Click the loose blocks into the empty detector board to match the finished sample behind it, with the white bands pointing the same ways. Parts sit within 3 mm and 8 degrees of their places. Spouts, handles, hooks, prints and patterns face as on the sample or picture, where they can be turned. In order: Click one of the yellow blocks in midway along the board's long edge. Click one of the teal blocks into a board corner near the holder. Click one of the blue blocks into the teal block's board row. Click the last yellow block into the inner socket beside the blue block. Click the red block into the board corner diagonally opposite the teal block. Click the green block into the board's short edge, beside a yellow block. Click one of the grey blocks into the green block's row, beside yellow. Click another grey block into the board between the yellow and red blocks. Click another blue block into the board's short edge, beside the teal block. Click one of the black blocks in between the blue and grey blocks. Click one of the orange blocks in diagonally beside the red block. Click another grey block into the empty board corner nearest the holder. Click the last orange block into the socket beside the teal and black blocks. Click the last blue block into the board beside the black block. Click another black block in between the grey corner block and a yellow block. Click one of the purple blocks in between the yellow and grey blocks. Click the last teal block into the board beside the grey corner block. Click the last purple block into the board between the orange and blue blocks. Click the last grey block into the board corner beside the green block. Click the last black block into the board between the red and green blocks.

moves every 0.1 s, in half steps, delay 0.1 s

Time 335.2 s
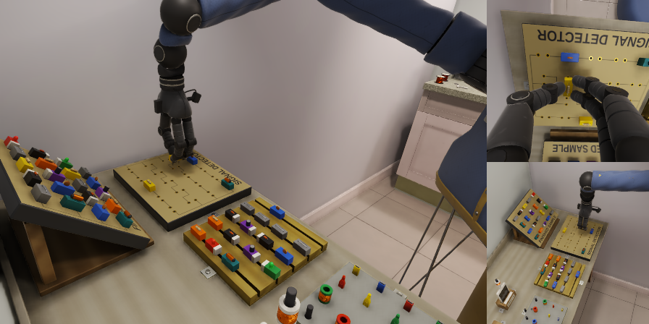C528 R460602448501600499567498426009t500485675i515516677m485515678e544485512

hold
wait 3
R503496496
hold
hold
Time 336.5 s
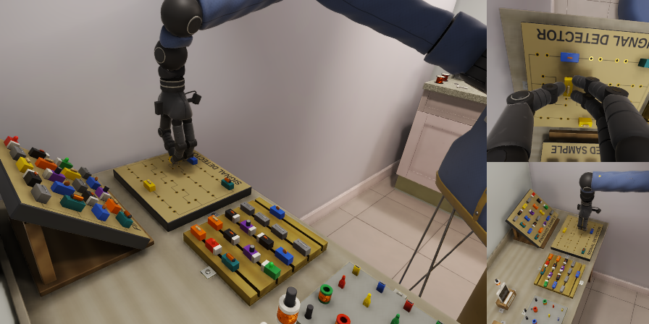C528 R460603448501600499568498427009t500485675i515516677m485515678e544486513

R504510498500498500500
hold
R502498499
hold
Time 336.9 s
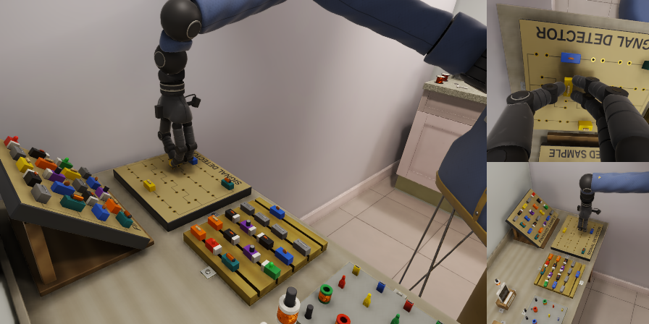C528 R460605448501600498569498428009t500485675i515516677m485515678e543487513

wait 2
R502508499
R502520499
R502524499
R504522500
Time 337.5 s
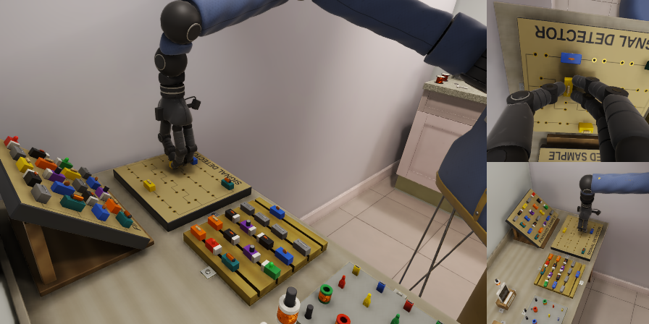C528 R460607448502600498569498428009t500485675i515516677m485515677e543489513

R504528500t500537477i500470485
R503530501
R505530502
R505528502
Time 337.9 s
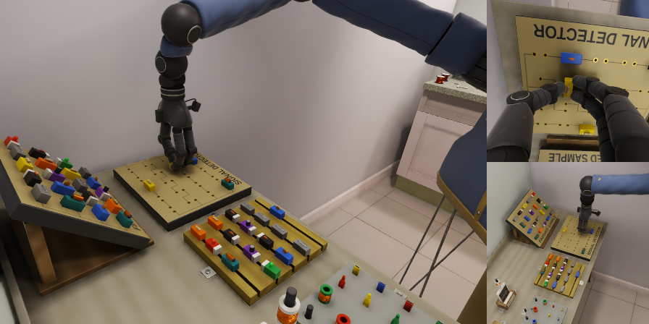C528 R460608448501600498569498428009t500485675i515517677m485516677e543490513

R504516500
R504504500
R504498498
R504492498
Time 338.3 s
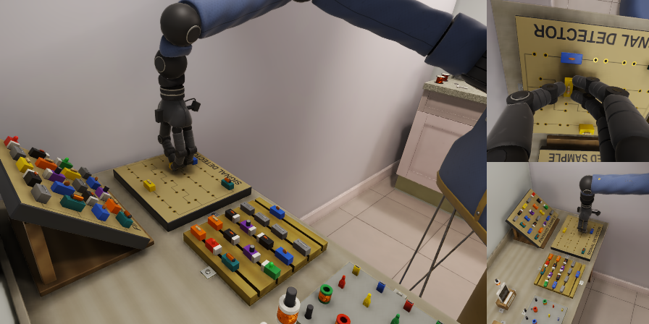C528 R460608448502600498569497428009t500485675i515517677m485516677e543490513

R504492498
R504492498
hold
hold
Rt500520491i500484494m500483493
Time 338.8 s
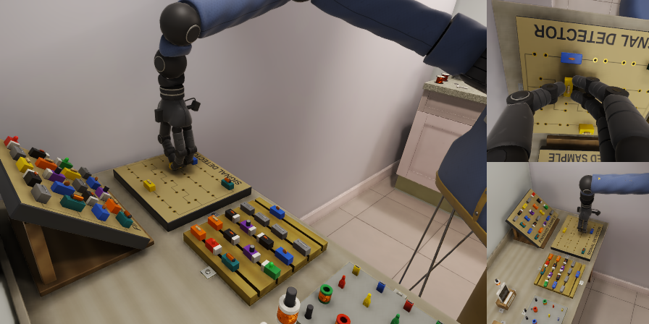C528 R460607448502600498569498428009t500485675i515517677m485516678e543489513

R502494499t500501500i500499500m500499500
Rt500499500i500501500m500501500
R502492499t500498500i500502500m500502500
R502486499t500499499
R504476498e501488493
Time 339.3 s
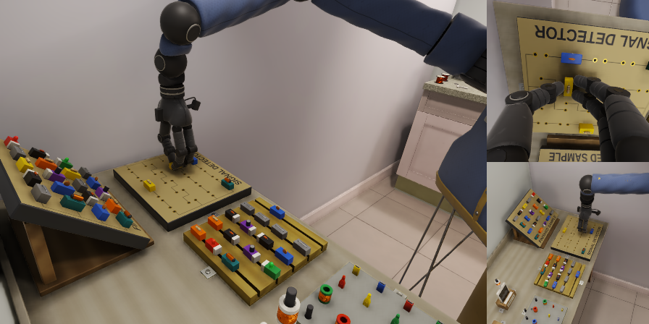C528 R460607448502600498569498428015t500482676i515519678m485519678e543489513

R503466496
R504462491500502500500t500498501m500502500
R511470477500510500500t500497501i500501500m500503500
R519480454502520499500t500497501
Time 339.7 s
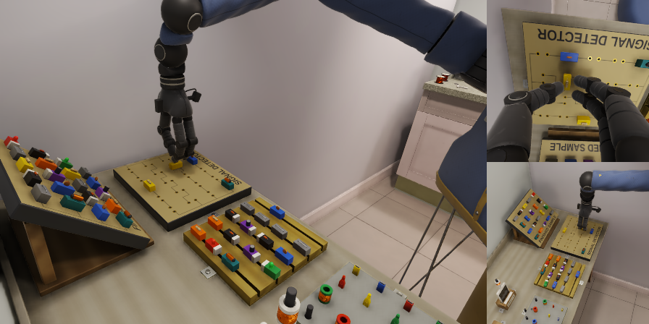C528 R460600447501600498568498427016t500481675i515519678m485519678e544485513

R531490425502538499500t500497501i500502501
R539496401502554499500e483502459
R545498394502562499500i500501500e484490447
R545496391502562499500e482500448
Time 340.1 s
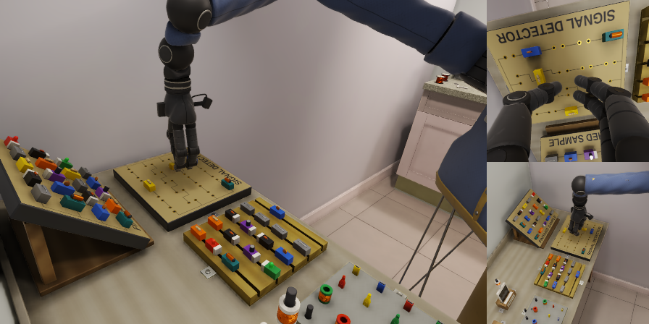C528 R467599430501600499542499409021t500478676i515521678m485521678e542484507

R547498390500564500500e477518451
R548500388500566500500e475526447
R548498388500568500500e476520440
R546498389500564500500e483498428
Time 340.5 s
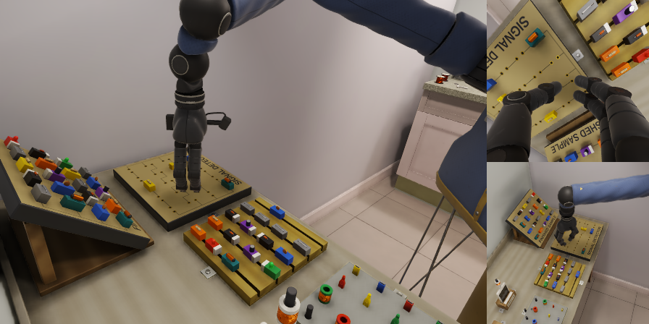C528 R477599406500600499494499400021t500478677i515521678m485521678e538485496

R546498389500564500500e485496422
R547500390500564500500e491488417
R545504396500564500500e498474413
R540506407501560502500e498484422
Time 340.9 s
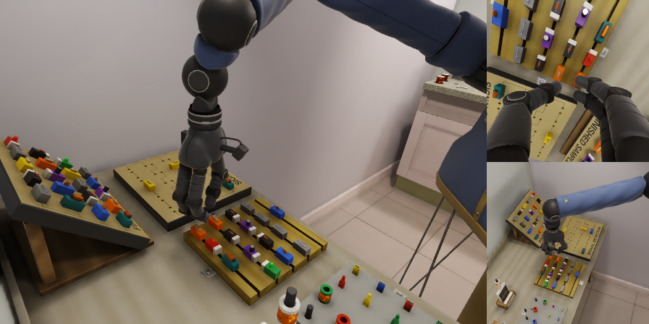C528 R487599382500600500448500414021t500478677i515521678m485521678e535483479

R530508431498544501500e494504449
R517508462498526501500e493516477
R506502486498512501500
R504500494
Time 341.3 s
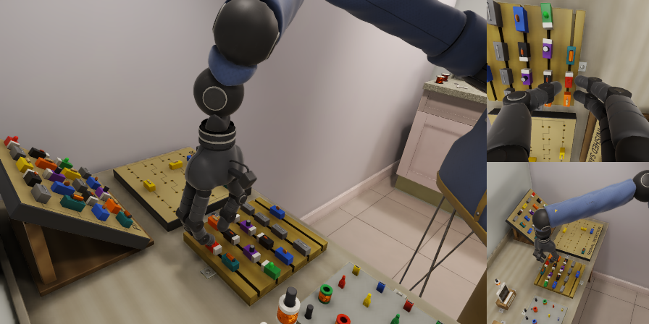C528 R493601370499600500426500433021t500478677i515521678m485521678e535481466

hold
hold
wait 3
R501500502
hold
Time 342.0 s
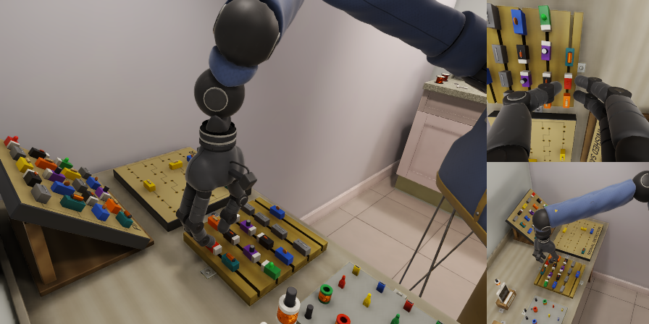C528 R493601370499600500426499433021t500478677i515521678m485521678e535482466

hold
hold
R502504495502500499500
R502512495
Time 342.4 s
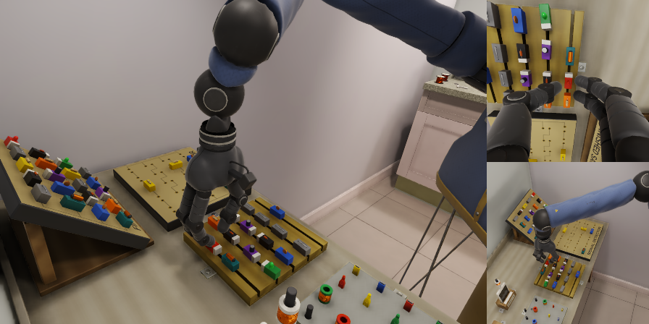C528 R492601370499600500426499433021t500478677i515521678m485521678e535482467

R502522495
R501526497
R502522499
R502514499
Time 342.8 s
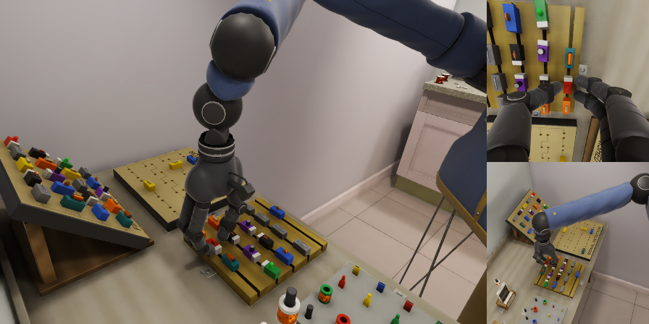C528 R493607370500600500426500433021t500478677i515521678m485521678e534485465

hold
hold
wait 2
Rt500504500i500496500m500496500
Rt500505500m500495500
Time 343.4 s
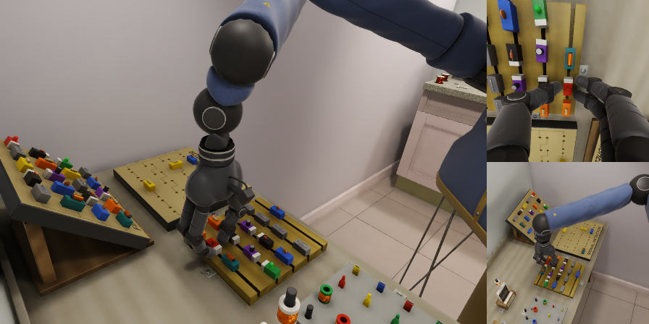C528 R493608370500600500426500433021t500478677i515521678m485521678e533487465

Rt500505500i500496500m500495500
Rt500505500i500496500m500495500
Rt500507497i500495498m500495498
Rt500522489i500484493m500483492
Rt500535480i500473487m500472486
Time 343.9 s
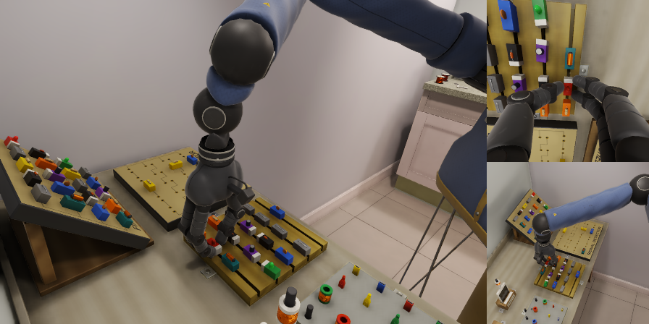C528 R493608370500600500426500433012t500482677i515517678m485517679e533487465

Rt500538476i500470485m500469484
Ri500469485m500469484
R501486497m500468484
R501474497
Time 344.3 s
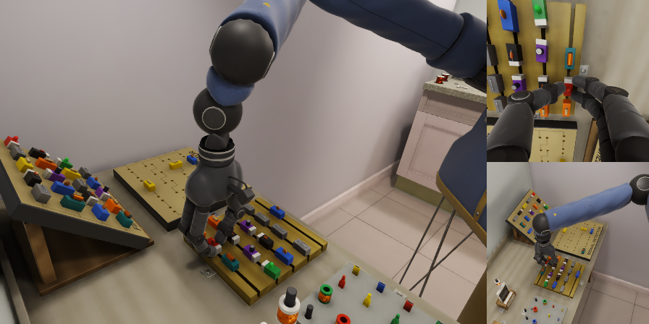C528 R493608370500600500426500433009t500485675i515516677m485516678e533487465

R502460499
R499452503e509474500
R487450514e512470505
R473460530e510478515
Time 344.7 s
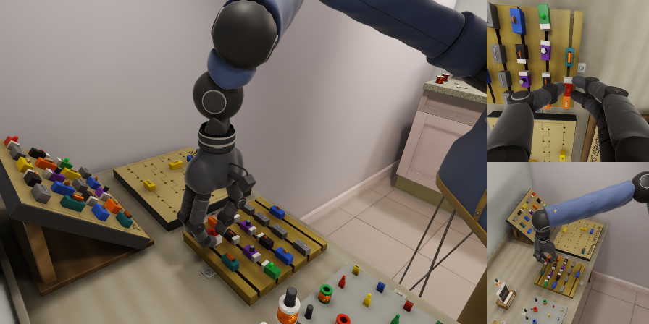C528 R492600370500600500426500433009t500485675i515516677m485516678e535482466

R450476557
R431490580
R418496594
R415498597e502506539
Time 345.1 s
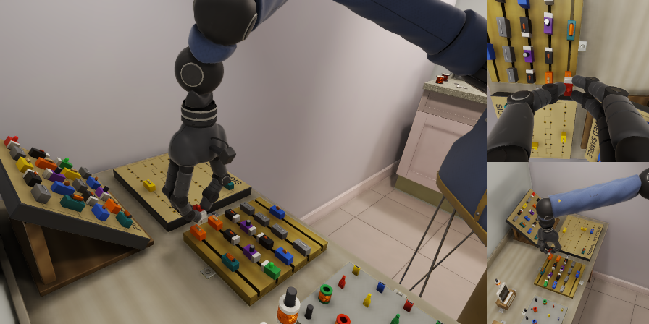C528 R482595382500600500426500433009t500485675i515516677m485516678e536479473

R415498597499500503500e502504535
R415496597
R415496597
R415498597
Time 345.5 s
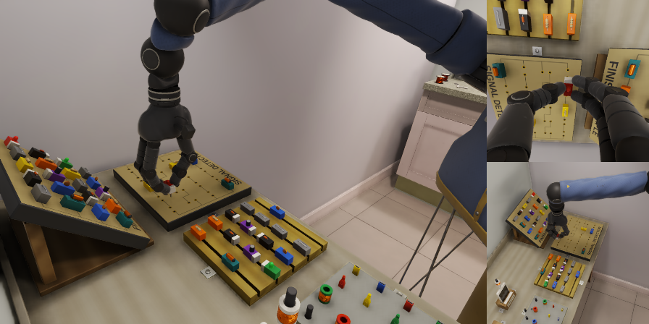C528 R462595403500600499426499433009t500485675i515516677m485516678e537480481

R415498597e496516505
R417498597e494518496
R420500590500500504500e489524492
R427508582
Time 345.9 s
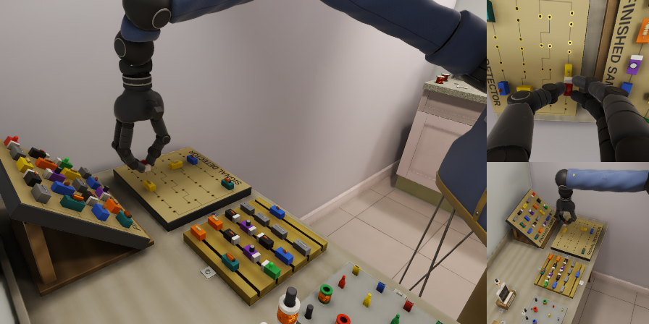C528 R443595425500600499426499433009t500485675i515516677m485516678e536483483

R448518560
R470528533
R488526511
R500518500
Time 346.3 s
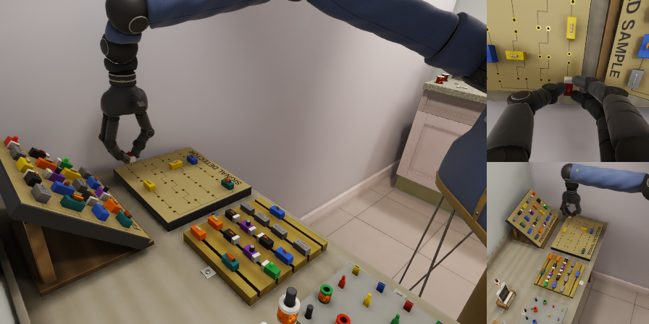C528 R431599439499600498426498433009t500485675i515516677m485516678e534489482

R504508498
hold
R503498496t500536478i500469484
hold
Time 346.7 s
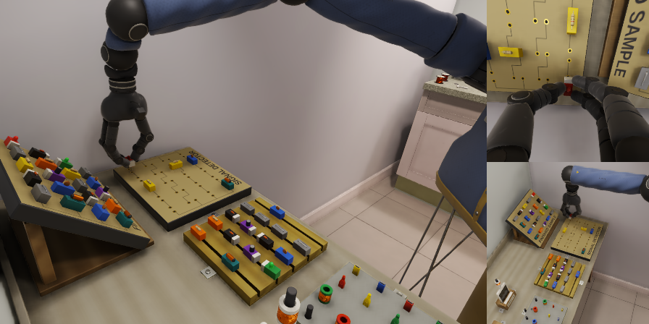C528 R431602439498600499426498433009t500485675i515516677m485516678e533491482

hold
hold
R503496496
R503494496
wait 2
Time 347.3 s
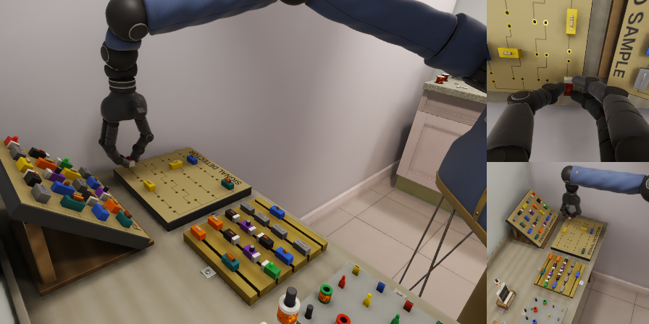C528 R431602439498600499426498433009t500485675i515516677m485516678e533491482

hold
R504502498
R504506500502502499500
R503510501
R502512499
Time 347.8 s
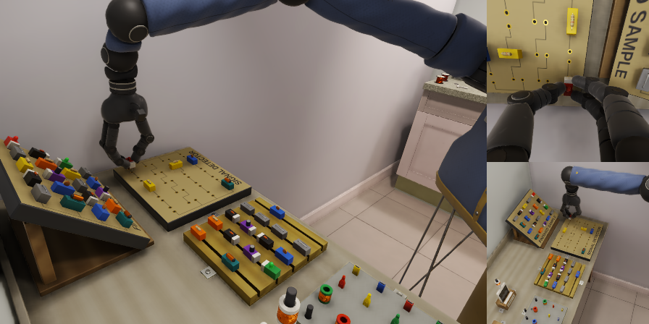C528 R431603439498600500425499433009t500485675i515516677m485516678e533491482

hold
hold
hold
R504508498
R504520498
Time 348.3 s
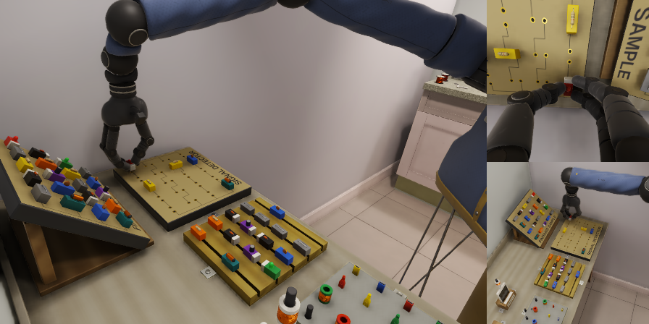C528 R431605439498600500425499433009t500485675i515516677m485516678e533492482

R504524498
R506524499
R506530499
R506532499
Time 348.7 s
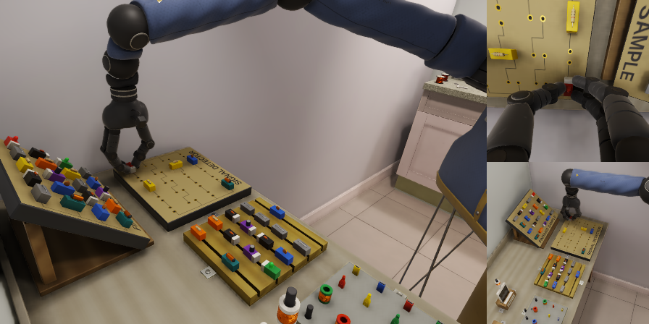C528 R431607439498600500425498434009t500485675i515516677m485516677e532494483

R506532499
hold
R504520498t500536478i500470486m500469485
R504506498
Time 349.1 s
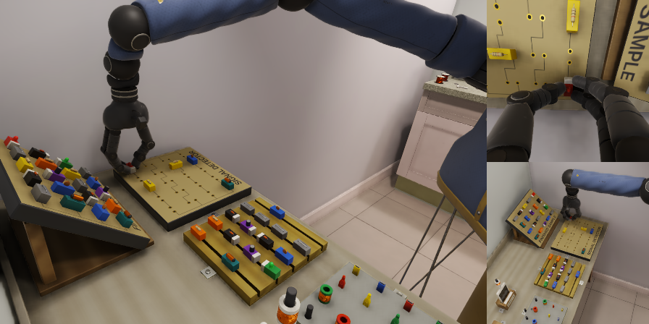C528 R431608439497600499425498434009t500485675i515516676m485516677e532495483

R504500498e499500489
R504494498
hold
hold
